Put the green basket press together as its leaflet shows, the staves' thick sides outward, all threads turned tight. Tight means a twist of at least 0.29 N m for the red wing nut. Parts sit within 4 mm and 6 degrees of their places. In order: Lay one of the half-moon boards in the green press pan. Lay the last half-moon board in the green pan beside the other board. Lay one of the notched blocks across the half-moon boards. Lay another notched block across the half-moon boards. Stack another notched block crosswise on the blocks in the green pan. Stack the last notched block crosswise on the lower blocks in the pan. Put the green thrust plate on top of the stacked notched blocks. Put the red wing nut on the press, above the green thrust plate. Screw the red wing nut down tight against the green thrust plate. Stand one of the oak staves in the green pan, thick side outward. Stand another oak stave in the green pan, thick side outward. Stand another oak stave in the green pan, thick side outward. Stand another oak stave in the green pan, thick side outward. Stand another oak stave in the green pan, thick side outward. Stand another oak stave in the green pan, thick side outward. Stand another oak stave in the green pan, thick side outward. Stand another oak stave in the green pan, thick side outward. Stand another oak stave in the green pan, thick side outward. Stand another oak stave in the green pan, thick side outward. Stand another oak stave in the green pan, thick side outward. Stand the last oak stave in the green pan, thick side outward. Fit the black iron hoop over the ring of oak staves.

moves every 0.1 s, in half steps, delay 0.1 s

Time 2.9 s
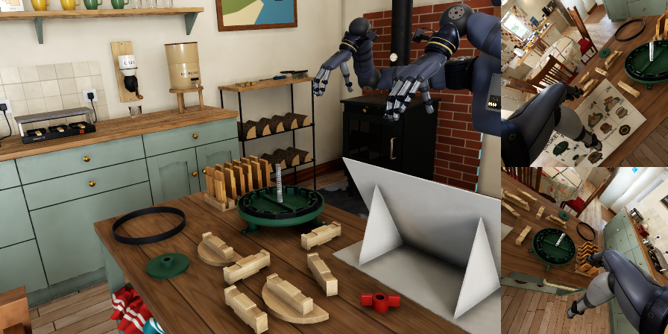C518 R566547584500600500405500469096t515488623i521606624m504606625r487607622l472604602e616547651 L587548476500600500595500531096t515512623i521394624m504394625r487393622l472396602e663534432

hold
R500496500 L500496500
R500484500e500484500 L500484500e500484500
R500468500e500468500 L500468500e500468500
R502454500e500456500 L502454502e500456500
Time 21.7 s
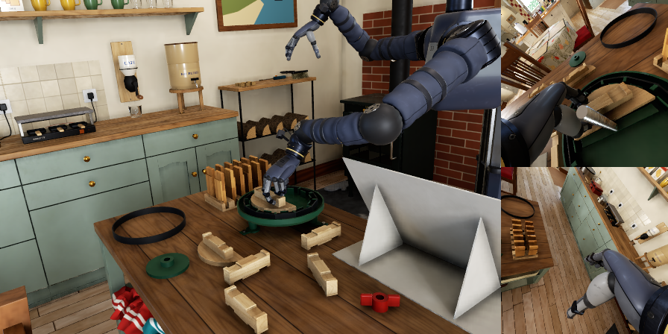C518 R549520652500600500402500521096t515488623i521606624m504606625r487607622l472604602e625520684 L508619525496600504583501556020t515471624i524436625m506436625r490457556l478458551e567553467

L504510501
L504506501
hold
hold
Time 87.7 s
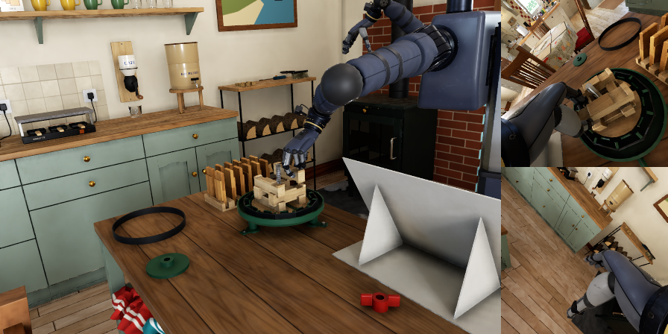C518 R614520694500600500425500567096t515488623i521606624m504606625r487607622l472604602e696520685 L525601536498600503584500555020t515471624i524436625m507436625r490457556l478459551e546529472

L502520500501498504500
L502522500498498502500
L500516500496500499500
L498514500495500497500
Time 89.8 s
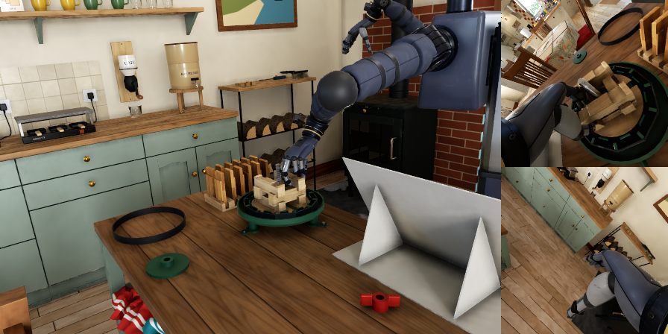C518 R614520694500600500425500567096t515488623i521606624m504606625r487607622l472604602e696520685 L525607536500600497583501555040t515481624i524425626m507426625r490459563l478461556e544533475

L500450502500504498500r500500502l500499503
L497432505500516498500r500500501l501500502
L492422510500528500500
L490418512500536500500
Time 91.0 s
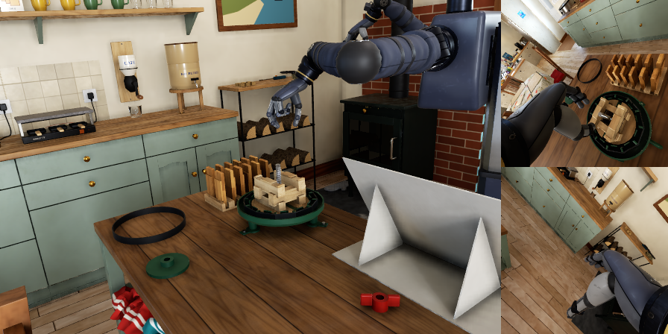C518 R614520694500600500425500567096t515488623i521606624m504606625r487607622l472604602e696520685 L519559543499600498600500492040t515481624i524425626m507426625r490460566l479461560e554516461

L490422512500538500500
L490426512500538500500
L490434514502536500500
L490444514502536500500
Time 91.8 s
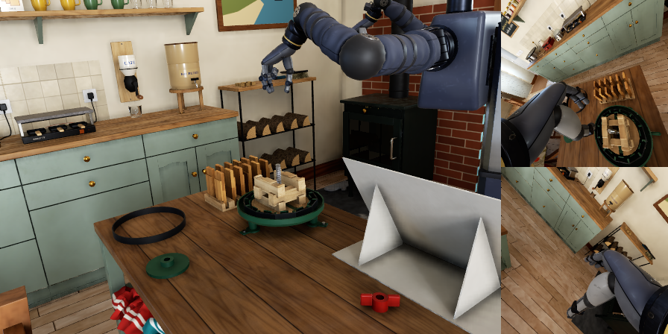C518 R614520694500600500425500567096t515488623i521606624m504606625r487607622l472604602e696520685 L515538549499600499580500441040t515481624i524425626m507426625r490460566l479461560e555514460

L508558521500534500500
L512570522500536500500
L516568521500536498500
L522562522502536498500
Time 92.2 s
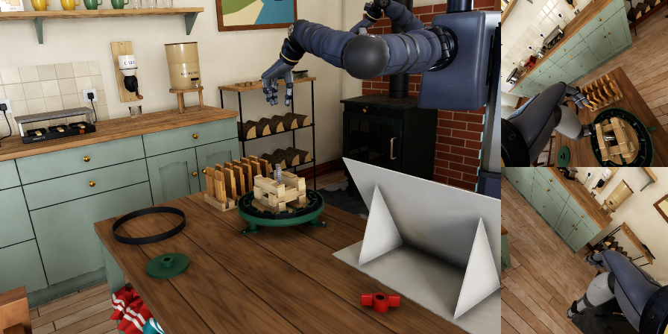C518 R614520694500600500425500567096t515488623i521606624m504606625r487607622l472604602e696520685 L518551554499600499562500422040t515481624i524425626m507426625r490460566l479461560e556514459

L530554521502536500500
L542538519500536500500
L552522517500534500500
L547510514502526500500
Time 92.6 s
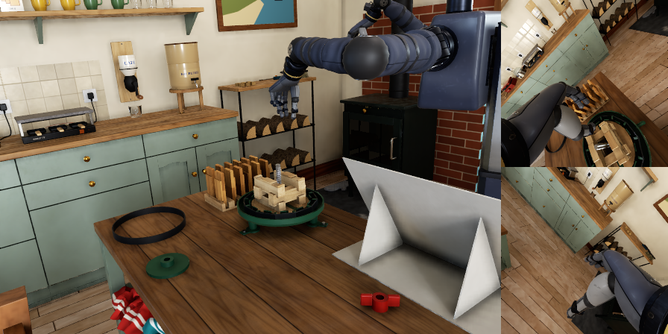C518 R614520694500600500425500567096t515488623i521606624m504606625r487607622l472604602e696520685 L526560558500600499539500408040t515481624i524425626m507426625r490460566l479461560e556514459

L538502507502518500500
L521500504
L506500501
L500500500500500498500
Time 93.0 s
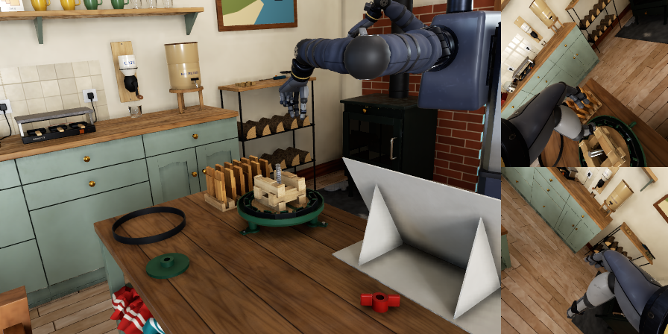C518 R614520694500600500425500567096t515488623i521606624m504606625r487607622l472604602e696520685 L531560560499600500531500405040t515481624i524425626m507426625r490460566l479461560e556514459

hold
hold
B500500499
B500500489
B500500472
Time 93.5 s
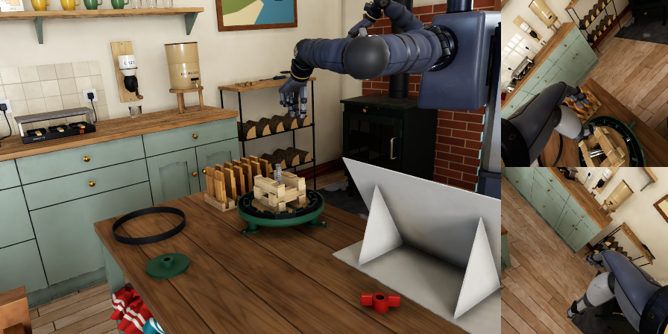C518 R615520694500600500426500567096t515488623i521606624m504606625r487607622l472604602e697520685 L531560560500600500531500405040t515481624i524425626m507426625r490460566l479461560e555514460

R502500502 L500500502 B500500459
B500500459
R505500503 L503498504 B500500471
B503500488
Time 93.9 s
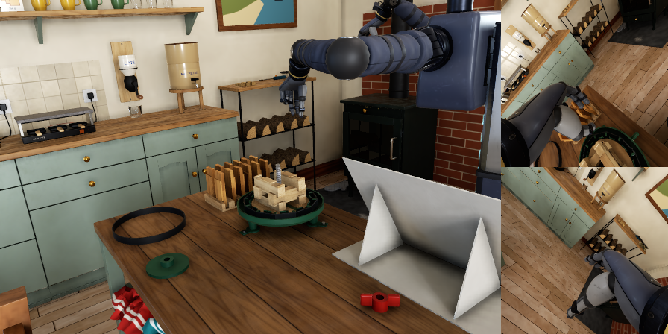C518 R631520699500600500433500575096t515488623i521606624m504606625r487607622l472604602e712520680 L533560575500600500521500402040t515481624i524425626m507426625r490460566l479461560e546514472

R495498495 L497500494 B513500499
B527500502
B535500501
B531500500
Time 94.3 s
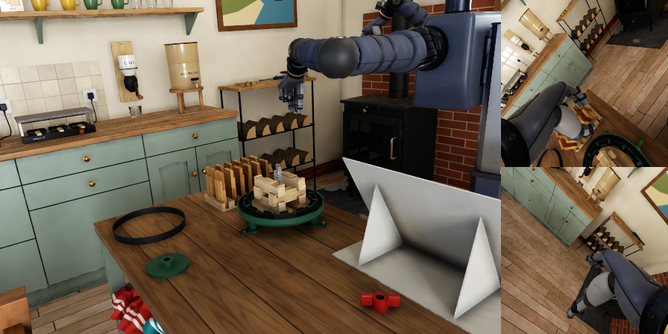C518 R628519703499600500434499575096t515488623i521606624m504606625r487607622l472604602e706520687 L529560580500600501520501402040t515481624i524425626m507426625r490460566l479461560e540514479

B517500499
B505500491
B500500476
B499500460
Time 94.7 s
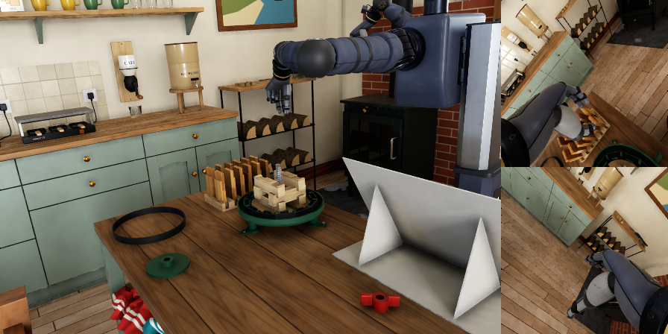C518 R624521712501600499435501576096t515488623i521606624m504606625r487607622l472604602e707520689 L523561590501600499518499402040t515481624i524425626m507426625r490460566l479461560e535514486

R510498498 L506496499 B499500454
R497510515 L495504515498502500500 B500500460
B500500476
R492500501 L496502501500500500500
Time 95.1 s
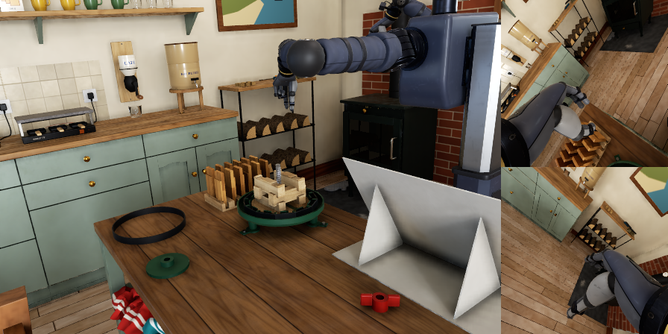C518 R644520713500600500445500584096t515488623i521606624m504606625r487607622l472604602e722520682 L529560604500600500505500400040t515481624i524425626m507426625r490460566l479461560e527514501

L500498488
hold
hold
hold
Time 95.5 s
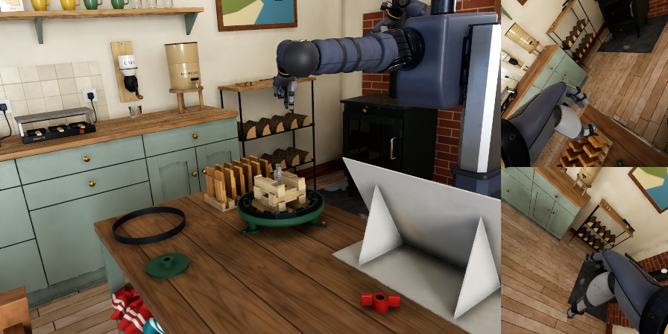C518 R645519711500600500445500584096t515488623i521606624m504606625r487607622l472604602e721520682 L529560603500600500505500400040t515481624i524425626m507426625r490460566l479461560e527514500

hold
R500500500
hold
hold
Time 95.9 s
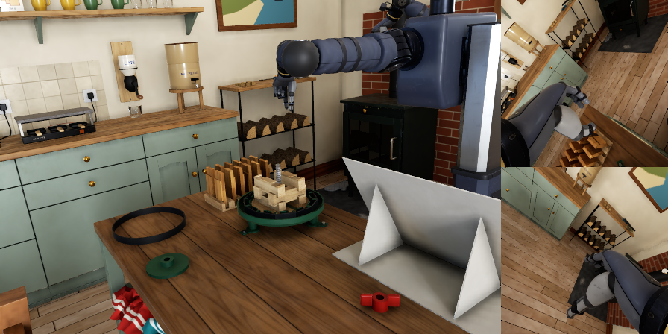C518 R644520712500600500445500584096t515488623i521606624m504606625r487607622l472604602e721520682 L529560604500600500505500400040t515481624i524425626m507426625r490460566l479461560e527514500

hold
R500504502 L500504502
R500514502e500512500 L500512502e500512500
R500524500e500526500 L500524500e500526500
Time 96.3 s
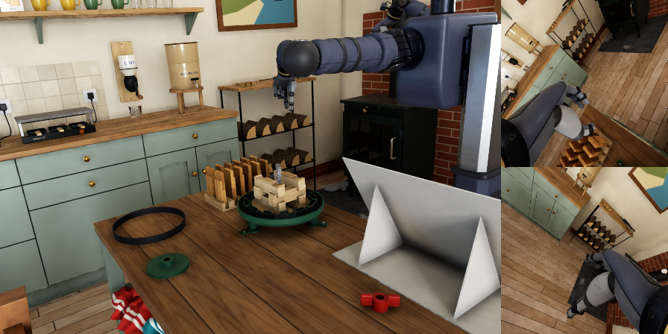C518 R644520712500600500445500584096t515488623i521606624m504606625r487607622l472604602e721521682 L529561604500600500505500400040t515481624i524425626m507426625r490460566l479461560e527515500

R500534498e498536500 L500536498e500538500
R500544500e502542500 L500544500e500542500
R500554500e506548497 L500554500e500544500
R500552500e504548497 L500552500e500544500
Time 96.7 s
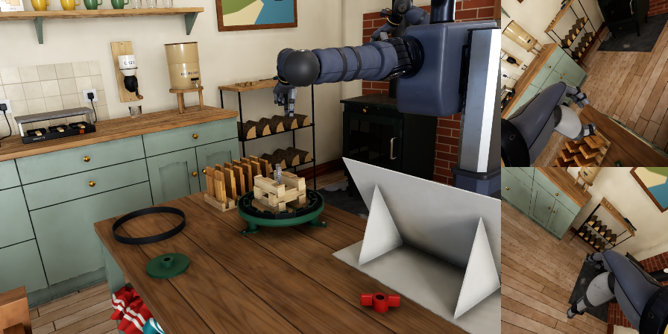C518 R644529712500600500445500584096t515488623i521606624m504606625r487607622l472604602e722530682 L529569604500600500505500400040t515481624i524425626m507426625r490460566l479461560e527524500

R500546500e500544500 L500544500e500542500
R500538500e498540500 L500536500e500540500
R500538500e500540500 L500540500e500540500
R500538500e500540500 L500538500e500540500
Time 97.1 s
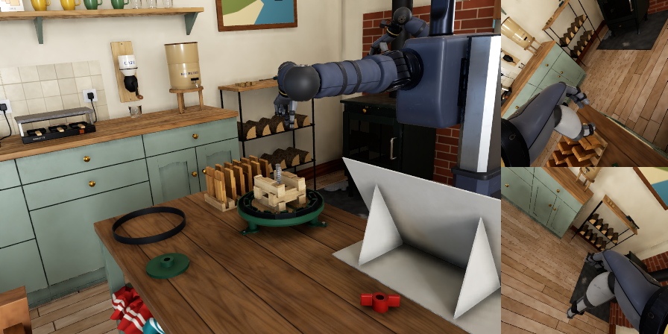C518 R645539712500600500445500584096t515488623i521606624m504606625r487607622l472604602e722539682 L529579604500600500505500400040t515481624i524425626m507426625r490460566l479461560e527533500

R500540500e500540500 L500540500e500540500
R500540500e500540500 L502540500e500540500
R500538500e500540500 L502540500e500540500
R500538500e500538500 L500538500e500540500
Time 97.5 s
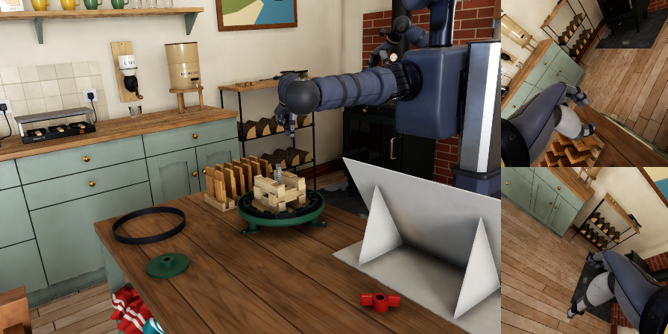C518 R644547712500600500445500584096t515488623i521606624m504606625r487607622l472604602e722548682 L529588604500600500505500400040t515481624i524425626m507426625r490460566l479461560e527541500

R500540500e500540500 L500540500e500540500
R500540500e500540500 L500538500e500540500
R500540500e500540500 L500538500e500540500
R500540498e500540500 L500538500e500540500
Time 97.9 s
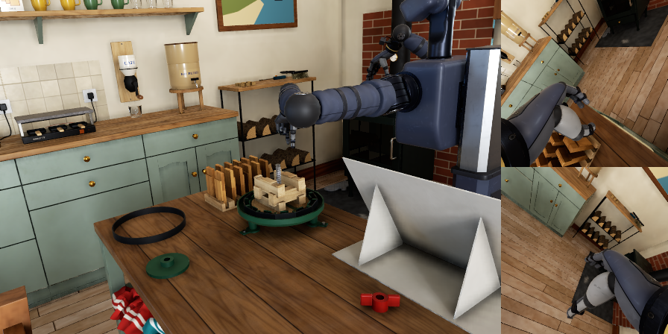C518 R644556712500600500445500584096t515488623i521606624m504606625r487607622l472604602e722556682 L529596604500600500505500400040t515481624i524425626m507426625r490460566l479461560e527550500

R500538498e498540500 L500538500e500540500
R500528500e496536503 L500530500e500538500
R500518500e494526503 L500518500e500530500
R502506500
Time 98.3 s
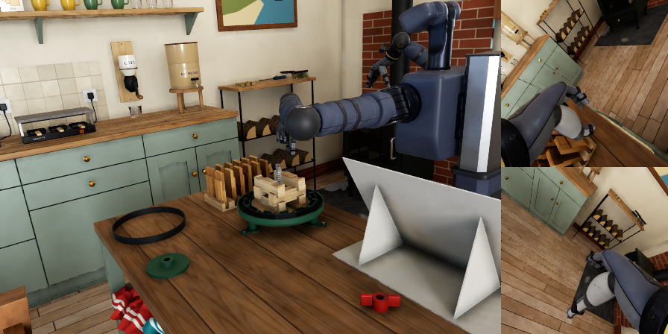C518 R644563712500600500445500584096t515488623i521606624m504606625r487607622l472604602e721564682 L529604604500600500505500400040t515481624i524425626m507426625r490460566l479461560e527558500

R502500500
hold
hold
L500502500
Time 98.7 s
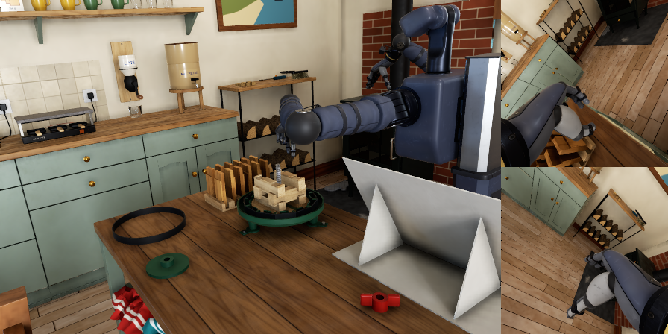C518 R644563712500600500445500584096t515488623i521606624m504606625r487607622l472604602e721564682 L529604604500600500505500400040t515481624i524425626m507426625r490460566l479461560e527558500

hold
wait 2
Le502496498
hold
hold
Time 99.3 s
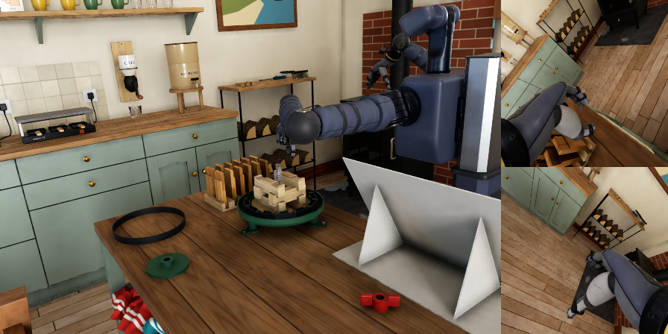C518 R644563712500600500445500584096t515488623i521606624m504606625r487607622l472604602e721564682 L529604604500600500505500400040t515481624i524425626m507426625r490460566l479461560e527557500

hold
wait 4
Le511388506
Le517350513
Le520320531
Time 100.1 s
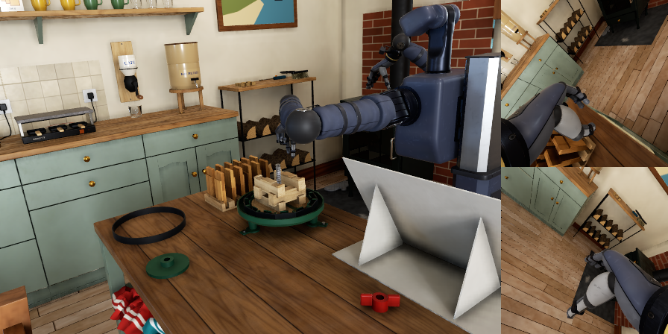C518 R644564712500600500445500584096t515488623i521606624m504606625r487607622l472604602e721564682 L528604603501600501508501400040t515481624i524425626m507426625r490460566l479461560e529554497

Le521300557
Le521294582
Le521312596
Le525350595
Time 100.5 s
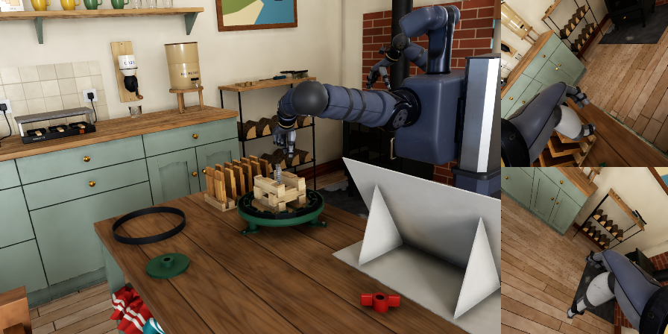C518 R644563712500600500445500584096t515488623i521606624m504606625r487607622l472604602e721564682 L527603601500600501508501400040t515481624i524425626m507426625r490460566l479461560e533524505

Le526412562
Le522448533
Le519460529
Le517466527
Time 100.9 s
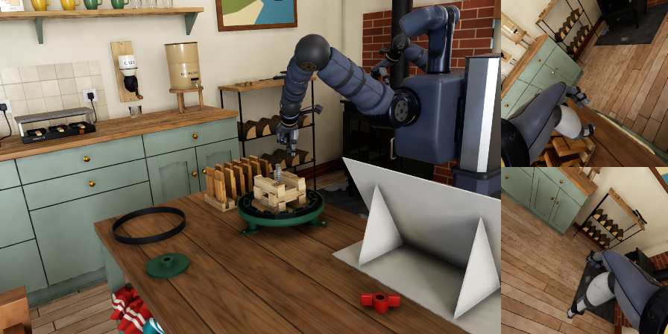C518 R645563712500600500445500584096t515488623i521606624m504606625r487607622l472604602e721564682 L529604604500600500505500400040t515481624i524425626m507426625r490460566l479461560e538509516

Le514474524
Le512478520
Le509482519
Le509484517
